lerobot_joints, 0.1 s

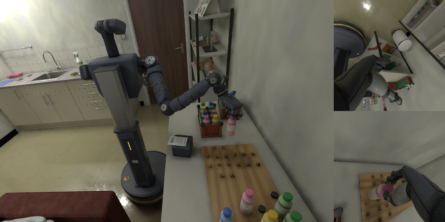R joints -49 14 120 97 26 -93 27, -274 -668 1049, -1 0 -100, -64 -77 0, 20, tips 15 29 124, 24 64 125, 6 65 125, -10 42 56, -22 42 51. L joints 68 10 -85 46 -46 68 -89, 575 -93 972, -28 -96 7, 9 5 99, 96, tips 15 12 123, 21 -106 124, 4 -106 125, -13 -107 122, -28 -104 102. Torso joints 772. Base. Camera -978 -420 1572, 83 11 -54, 5 -99 -13
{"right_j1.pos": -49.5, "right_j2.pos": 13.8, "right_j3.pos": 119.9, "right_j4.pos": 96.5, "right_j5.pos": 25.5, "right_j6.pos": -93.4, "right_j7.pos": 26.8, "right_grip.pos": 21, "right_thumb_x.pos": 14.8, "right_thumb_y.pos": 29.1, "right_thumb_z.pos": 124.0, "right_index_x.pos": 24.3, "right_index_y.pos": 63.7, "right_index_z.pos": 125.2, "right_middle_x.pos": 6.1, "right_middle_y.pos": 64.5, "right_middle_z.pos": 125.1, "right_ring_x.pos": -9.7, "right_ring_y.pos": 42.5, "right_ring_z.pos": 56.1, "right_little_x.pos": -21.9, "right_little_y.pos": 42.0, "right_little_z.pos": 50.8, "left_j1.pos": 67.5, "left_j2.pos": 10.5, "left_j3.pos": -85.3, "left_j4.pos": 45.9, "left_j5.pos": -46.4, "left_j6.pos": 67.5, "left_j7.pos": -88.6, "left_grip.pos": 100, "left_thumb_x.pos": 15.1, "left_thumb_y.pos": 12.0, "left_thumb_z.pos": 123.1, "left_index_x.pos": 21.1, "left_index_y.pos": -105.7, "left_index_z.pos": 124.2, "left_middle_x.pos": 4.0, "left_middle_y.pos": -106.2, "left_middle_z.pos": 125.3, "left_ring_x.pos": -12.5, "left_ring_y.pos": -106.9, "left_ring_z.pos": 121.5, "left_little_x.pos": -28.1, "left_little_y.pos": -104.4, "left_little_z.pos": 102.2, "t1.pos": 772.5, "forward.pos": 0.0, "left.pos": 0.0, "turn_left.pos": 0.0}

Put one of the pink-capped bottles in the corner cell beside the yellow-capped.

{"right_j1.pos": -48.6, "right_j2.pos": 17.1, "right_j3.pos": 117.1, "right_j4.pos": 99.4, "right_j5.pos": 27.2, "right_j6.pos": -95.5, "right_j7.pos": 26.7, "right_grip.pos": 6, "right_thumb_x.pos": 16.1, "right_thumb_y.pos": 46.7, "right_thumb_z.pos": 118.3, "right_index_x.pos": 22.8, "right_index_y.pos": 55.1, "right_index_z.pos": 122.4, "right_middle_x.pos": 5.8, "right_middle_y.pos": 56.4, "right_middle_z.pos": 122.0, "right_ring_x.pos": -9.9, "right_ring_y.pos": 41.9, "right_ring_z.pos": 56.6, "right_little_x.pos": -21.6, "right_little_y.pos": 42.0, "right_little_z.pos": 50.8, "left_j1.pos": 67.5, "left_j2.pos": 10.5, "left_j3.pos": -85.3, "left_j4.pos": 45.9, "left_j5.pos": -46.4, "left_j6.pos": 67.6, "left_j7.pos": -88.7, "left_grip.pos": 100, "left_thumb_x.pos": 15.1, "left_thumb_y.pos": 12.0, "left_thumb_z.pos": 123.1, "left_index_x.pos": 21.1, "left_index_y.pos": -105.7, "left_index_z.pos": 124.2, "left_middle_x.pos": 4.0, "left_middle_y.pos": -106.2, "left_middle_z.pos": 125.3, "left_ring_x.pos": -12.5, "left_ring_y.pos": -106.9, "left_ring_z.pos": 121.5, "left_little_x.pos": -28.1, "left_little_y.pos": -104.4, "left_little_z.pos": 102.2, "t1.pos": 772.5, "forward.pos": 0.0, "left.pos": 0.0, "turn_left.pos": 0.0}
